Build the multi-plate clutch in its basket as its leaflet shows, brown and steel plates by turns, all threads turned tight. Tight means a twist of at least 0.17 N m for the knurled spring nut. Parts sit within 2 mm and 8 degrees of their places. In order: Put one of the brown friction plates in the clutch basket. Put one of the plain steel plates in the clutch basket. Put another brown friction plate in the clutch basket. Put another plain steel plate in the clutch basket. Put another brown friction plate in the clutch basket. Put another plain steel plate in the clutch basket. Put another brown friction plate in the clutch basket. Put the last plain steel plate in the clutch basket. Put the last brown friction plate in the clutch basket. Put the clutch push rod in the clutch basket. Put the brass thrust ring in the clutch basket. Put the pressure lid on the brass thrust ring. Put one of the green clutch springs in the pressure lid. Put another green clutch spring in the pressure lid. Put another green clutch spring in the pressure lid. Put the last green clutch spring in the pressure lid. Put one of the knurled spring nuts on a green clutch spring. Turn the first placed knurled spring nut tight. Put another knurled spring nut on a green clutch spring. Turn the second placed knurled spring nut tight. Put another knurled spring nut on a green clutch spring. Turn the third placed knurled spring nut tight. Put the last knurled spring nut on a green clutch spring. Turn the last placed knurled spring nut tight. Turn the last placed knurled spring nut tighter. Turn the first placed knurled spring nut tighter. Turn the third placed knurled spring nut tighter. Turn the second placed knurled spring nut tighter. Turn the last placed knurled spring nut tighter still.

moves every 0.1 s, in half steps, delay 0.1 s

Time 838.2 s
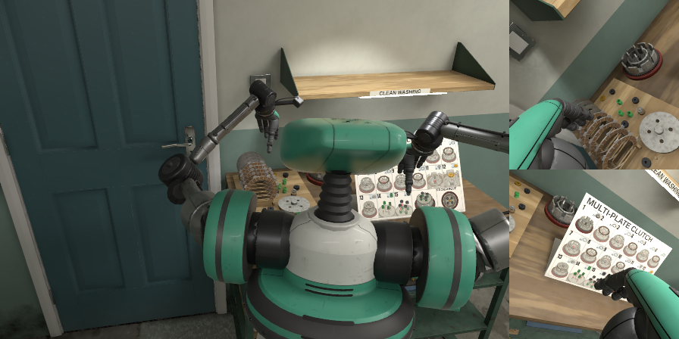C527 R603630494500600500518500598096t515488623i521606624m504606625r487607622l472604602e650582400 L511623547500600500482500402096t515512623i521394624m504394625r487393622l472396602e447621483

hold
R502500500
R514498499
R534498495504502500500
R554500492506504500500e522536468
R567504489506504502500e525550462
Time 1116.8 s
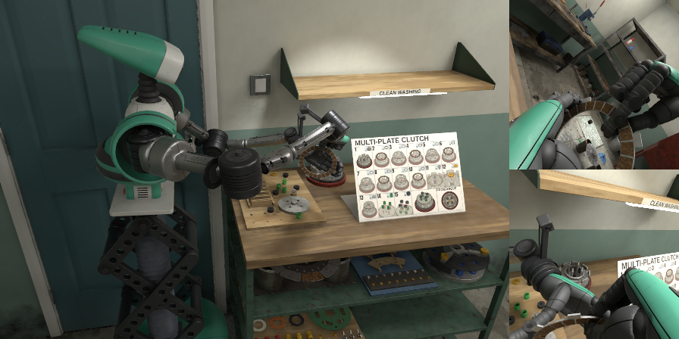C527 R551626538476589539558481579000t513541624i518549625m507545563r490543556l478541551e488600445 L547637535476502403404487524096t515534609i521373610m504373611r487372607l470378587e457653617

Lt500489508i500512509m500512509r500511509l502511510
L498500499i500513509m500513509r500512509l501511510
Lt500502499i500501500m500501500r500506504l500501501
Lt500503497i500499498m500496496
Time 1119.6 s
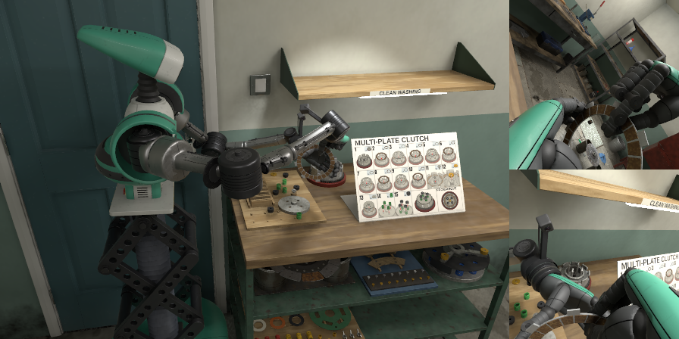C527 R551626538476589539558481579000t512541624i518549625m507545563r490543556l478541551e488600445 L547637535476502403404487523096t516523616i521386619m504386620r487385617l472392600e456655613

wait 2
Li500502501r500502501
Lt499500500i500499500r500499500
Lt500501499i500499499m500499499l500499499
Lt499502499i500499499m500498499r500498499l500498499
Lt499503498i500498498m500497498r500498498l500497498
Lt500504498i500497498m500496498r500497498l500497498
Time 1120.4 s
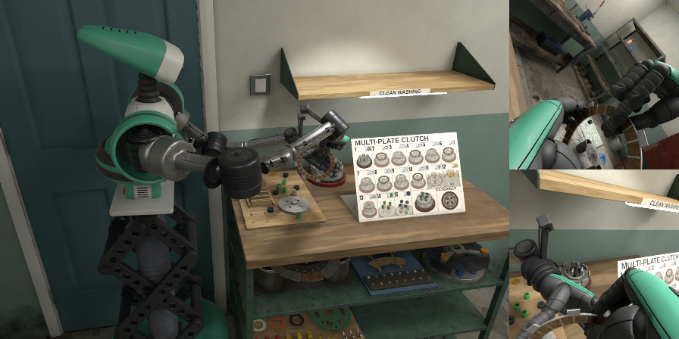C527 R551626538476589539558481579000t512541624i518549625m507545563r490543556l478541551e488600445 L547637535476502403404487524096t515524615i521384618m504385620r487384617l472391599e457655613

Lt501508495i500491493m500490492r501490492l499490491
Lt502507495i500491493m500490492r501490492
Ri501489495
Lm500497498l499496495
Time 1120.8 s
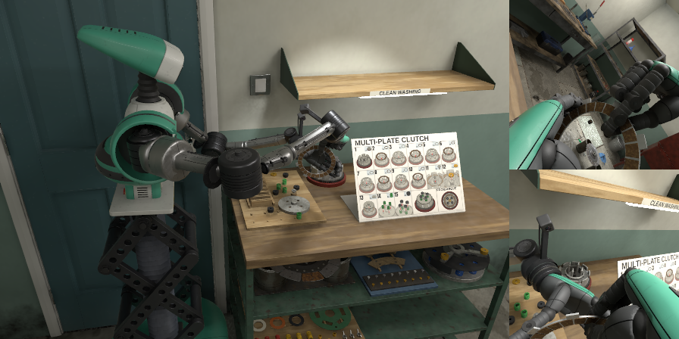C527 R551626538476589539558481579000t512541624i518549625m507545563r490543556l478541551e488600445 L547637535476502403404487524096t515531611i521378613m504378614r487376611l471383593e457655613

Ri502489496
hold
hold
Rt504512496i502488495 L499498502
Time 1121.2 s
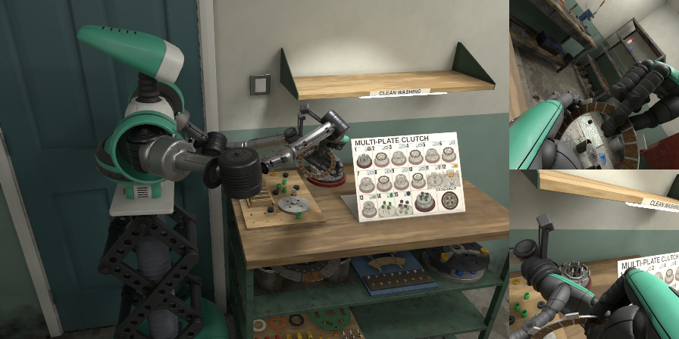C527 R551626538476589539558481579000t512541624i517549625m507545563r490543556l478541551e488600445 L547637535476502403404487524096t515534609i521373610m504373611r488372607l471380589e457655613

L503498513
L507498529
L509500536
Rt504512496 L507498533
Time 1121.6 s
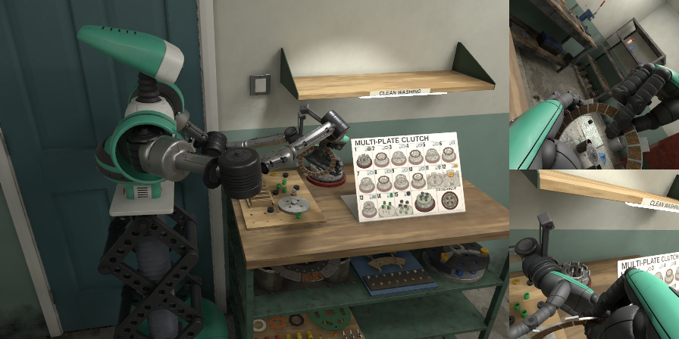C527 R551626538476589539558481579000t512541624i519548625m507545563r490543556l478541551e488600445 L548637538476502403404487524096t515534609i521373610m504373611r488372607l471380589e457655614

L504498522
L501498511
hold
hold
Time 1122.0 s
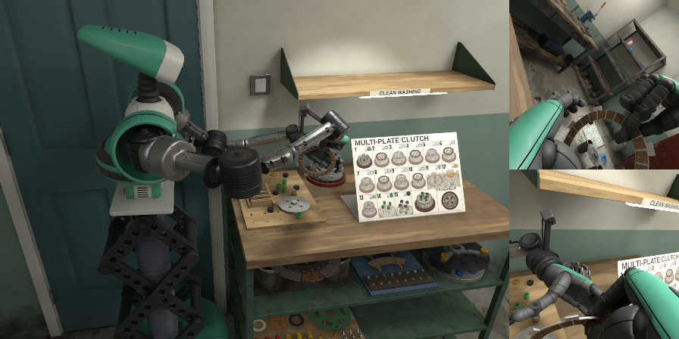C527 R551626538476589539558481579000t512542624i519548625m507545563r490543556l478541551e488600445 L549636543476502403404487524096t515534609i521373610m504373611r488372607l471380589e457654616

hold
R500502500501506498500 L504504501504504495500
R501506498501514496500 L510508503507510491500
R499510496502524494500 L517510505510516488500
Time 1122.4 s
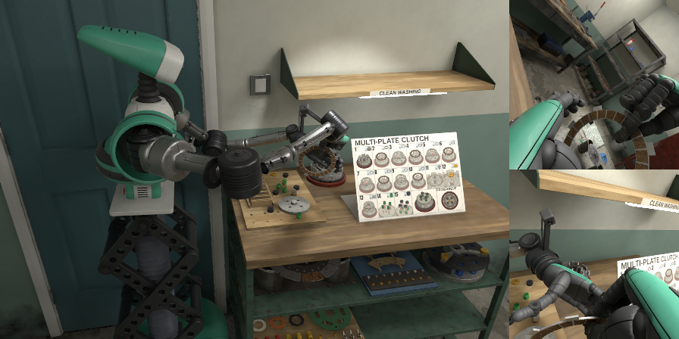C527 R551626538476589539558481579000t512542624i519548625m507545563r490543556l478541551e488600444 L549637543476502403404487524096t515534609i521373610m504373611r488372607l471380589e457654616

R500514494502528492500 L519510505511520484500
R499514496504532493500 L515510504508518486500
R499516496504532493500 L511506505507512491500
R497512497502526492500 L505502504504506495500
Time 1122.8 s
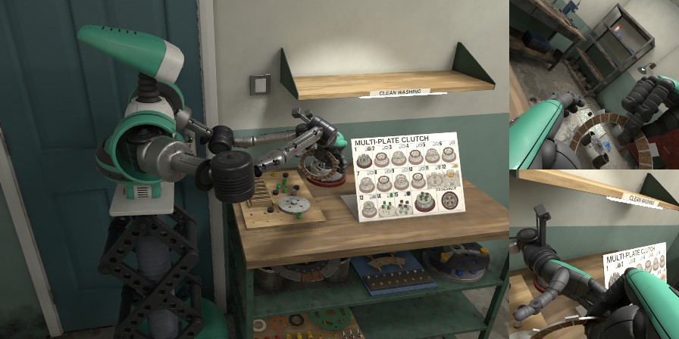C527 R552629537489589545572477565000t512542624i519548625m507545563r490543556l478541551e484599438 L552640544464512408407495536096t515534609i521373610m504373611r488372607l471380589e464648612

R497508497502518494500e489484489
R498502499
hold
hold
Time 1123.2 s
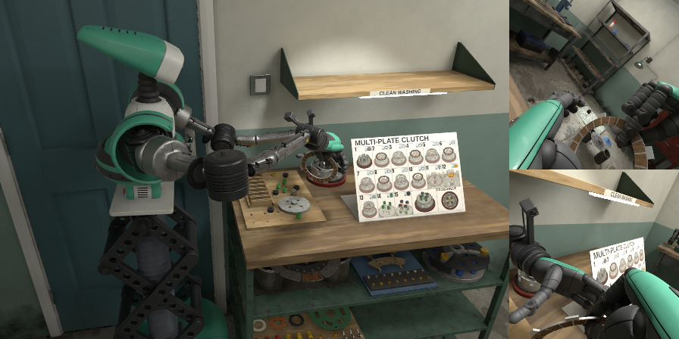C527 R552631537498588547580473554000t512542624i519548625m507545563r490543556l478541551e481596435 L553640545462515409408497538096t515534609i521373610m504373611r488372607l471380589e466646611

L494504490499502502500
L487506480499502504500
L482508468
L481508464498500501500
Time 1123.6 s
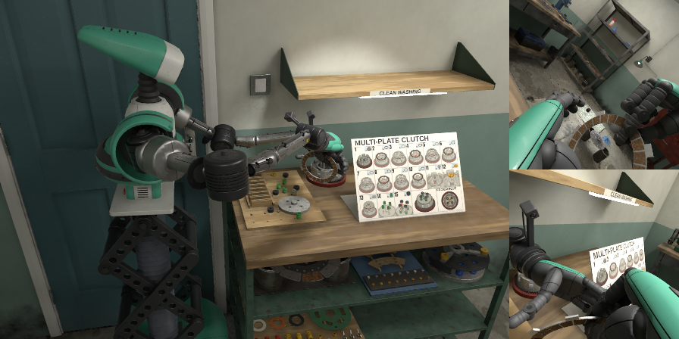C527 R552631537498588547579473554000t512542624i519548625m507545563r490543556l478541551e481596435 L551641543461514409408496539096t515534609i521373610m504373611r488372607l471380589e466647610

L482506468
L487506478
L493502488
hold
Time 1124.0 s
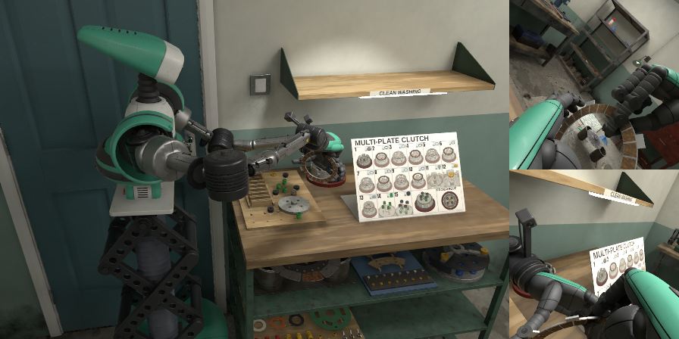C527 R552631536498588547579473554000t512542624i519548625m507545563r490543556l478541551e481596435 L548642536461512409408495539096t515534609i521373610m504373611r488372607l471380589e464650609

hold
hold
Lt500494505i500506505m500505505r500507505l501506506
Lt500489508i500511509m500511509r500512509l501511510
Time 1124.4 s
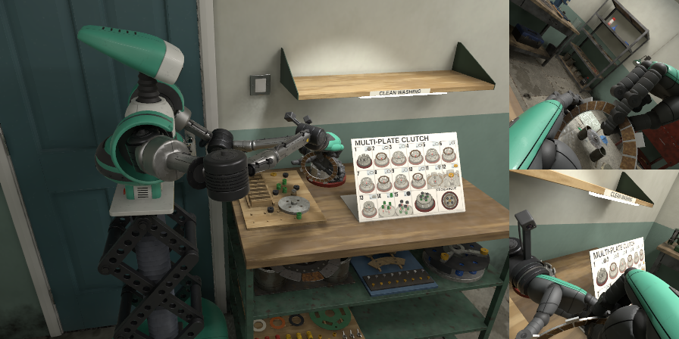C527 R552631537498588547579473554000t512542623i519548625m507545563r490543556l478541551e481596435 L548642536461512409408495539096t515534609i521373610m504373611r488372607l471380589e463650609

Lt500488508i500512509m500512509r500513509l501506506
Lt500499502i500506504m500504503r500505503l500501500
Lt500504497i500499498m500497497
Lt500503497i500498498
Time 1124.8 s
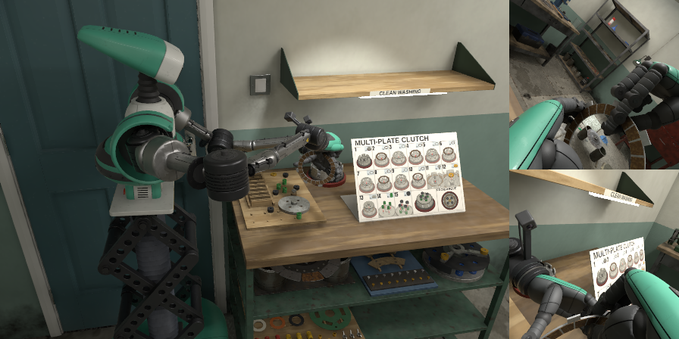C527 R552631537498588547579473554000t511541624i519548625m507545563r490543556l478541551e481596435 L548642536461512409408495539096t515524617i521383618m504384620r488385617l472389597e463650609

Lt500499499i500502501m500501500r500500501l500498499
Lt500495502r500504503l500501500
Lm500503502l500501501
Lt500496502i501504502m500503502r500504502l500503502
